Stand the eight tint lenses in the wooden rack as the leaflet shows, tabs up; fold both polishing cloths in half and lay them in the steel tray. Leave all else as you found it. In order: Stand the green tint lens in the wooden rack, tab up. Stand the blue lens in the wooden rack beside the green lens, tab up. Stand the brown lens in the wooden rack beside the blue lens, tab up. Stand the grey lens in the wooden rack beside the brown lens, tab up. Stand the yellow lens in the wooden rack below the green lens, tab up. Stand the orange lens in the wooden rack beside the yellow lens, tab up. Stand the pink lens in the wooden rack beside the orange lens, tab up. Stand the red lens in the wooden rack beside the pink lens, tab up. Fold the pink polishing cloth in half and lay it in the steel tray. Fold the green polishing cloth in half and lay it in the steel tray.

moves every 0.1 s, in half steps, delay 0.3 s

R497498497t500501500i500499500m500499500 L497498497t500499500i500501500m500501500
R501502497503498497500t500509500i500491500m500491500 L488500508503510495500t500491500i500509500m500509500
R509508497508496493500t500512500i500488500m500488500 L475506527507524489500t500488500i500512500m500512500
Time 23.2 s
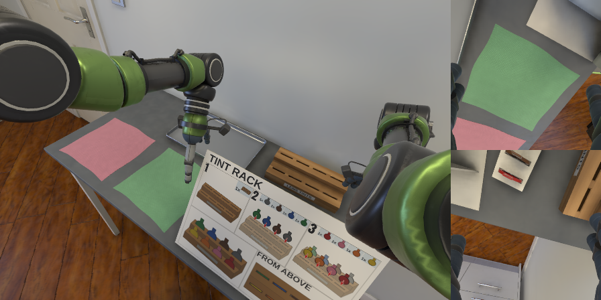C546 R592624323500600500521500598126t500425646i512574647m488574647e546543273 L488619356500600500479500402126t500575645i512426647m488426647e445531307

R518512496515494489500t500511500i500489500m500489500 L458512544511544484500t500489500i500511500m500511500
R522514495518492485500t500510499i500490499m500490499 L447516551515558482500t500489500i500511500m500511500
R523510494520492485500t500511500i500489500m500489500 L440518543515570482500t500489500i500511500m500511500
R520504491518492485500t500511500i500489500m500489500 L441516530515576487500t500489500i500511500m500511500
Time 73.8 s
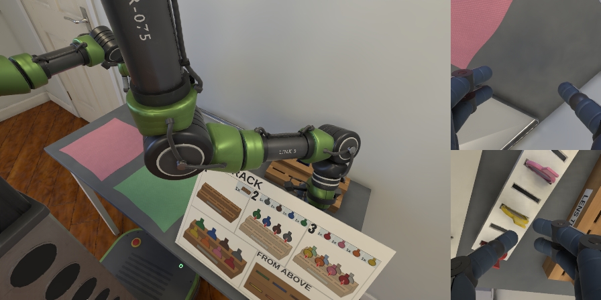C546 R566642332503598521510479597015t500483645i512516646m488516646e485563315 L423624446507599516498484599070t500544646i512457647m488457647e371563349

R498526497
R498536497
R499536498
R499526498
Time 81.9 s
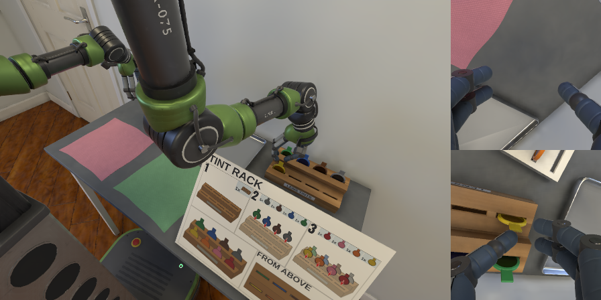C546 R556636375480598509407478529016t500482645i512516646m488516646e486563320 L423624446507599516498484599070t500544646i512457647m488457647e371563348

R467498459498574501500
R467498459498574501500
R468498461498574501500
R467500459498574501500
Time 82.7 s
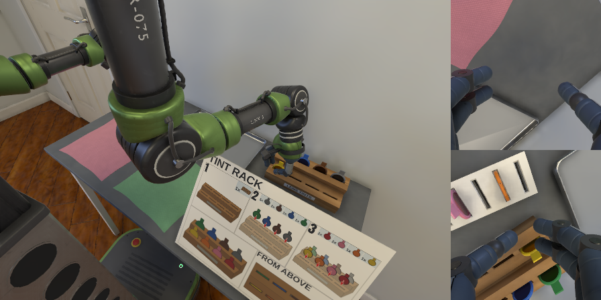C546 R546636362492598520459478589016t500482645i512516646m488516646e477563313 L423624446507599516498484599070t500544646i512457647m488457647e371563348

R478528474500562500500
R483530480500548500500
R488522488500530500500
hold
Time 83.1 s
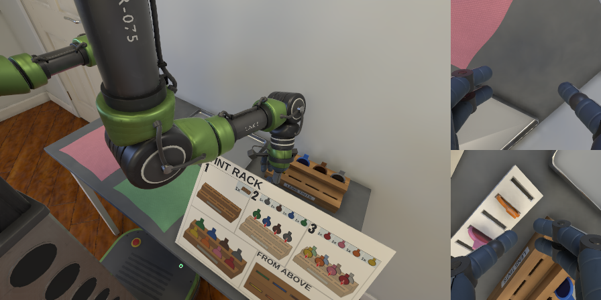C546 R542639357501598521497479598016t500482645i512516646m488516646e475563310 L423624446507599516498484599070t500544646i512457647m488457647e371563349

hold
R499500498500502500500
R499500498
hold
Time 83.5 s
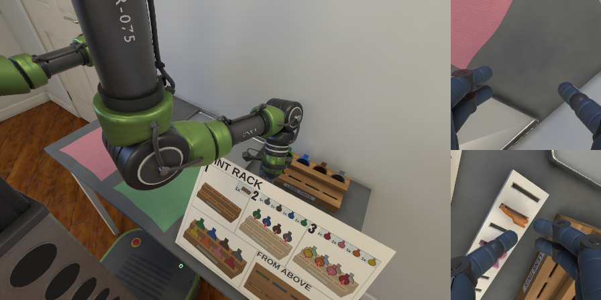C546 R541642356503598521509479597016t500482645i512516646m488516646e474563310 L423624446507599516498484599070t500544646i512457647m488457647e371563349

R498506497
R499520494
R499532494
R500538496
R499532498
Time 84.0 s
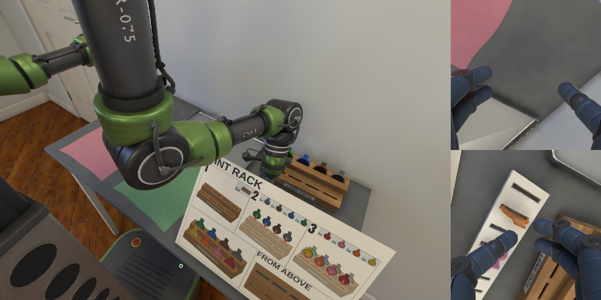C546 R541643356503598521510479597016t500482645i512516646m488516646e474563310 L423624446507599516498484599070t500544646i512457647m488457647e371563349

R499520498
hold
hold
Rt500504500i500496500m500495500
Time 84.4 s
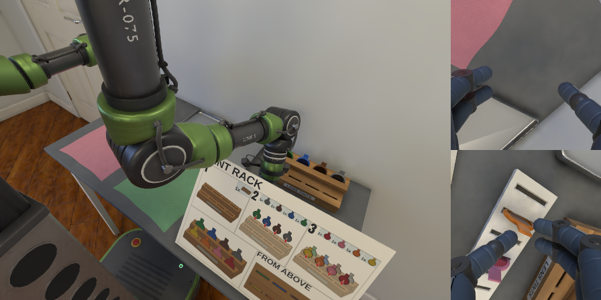C546 R541648355503598521510479597016t500482645i512516646m488516646e476563311 L423624446507599516498484599070t500544646i512457647m488457647e371563349

hold
Rt500504500i500496500
Rt500504500i500496500m500495500
Rt500504500i500496500m500495500
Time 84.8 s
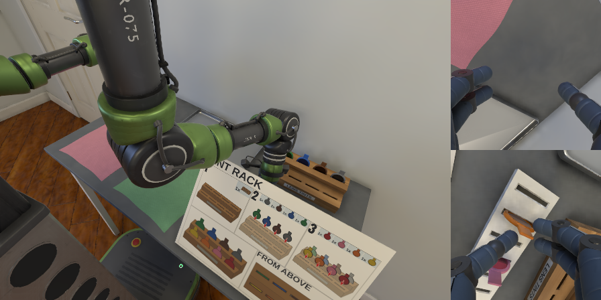C546 R541649355503598521510479597011t500485645i512514646m488514647e476563311 L423624446507599516498484599070t500544646i512457647m488457647e371563348

Rt500504500i500496500m500495500
Rt500504500i500496500m500495500
Rt500504500i500496500m500496500
Rt500504500i500496500m500497500
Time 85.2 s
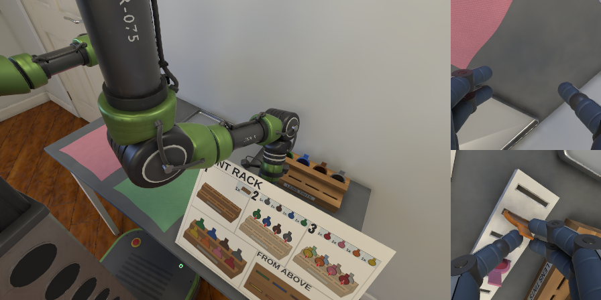C546 R541649355503598521510479597002t500489645i512510646m488508647e476563311 L423624446507599516498484599070t500544646i512457647m488457647e371563349

Rt500502499i500498499m500498499
Rt500505498i500496498m500496498
Rt500508496i500493497m500493497
Rt500509496i500493497m500493497
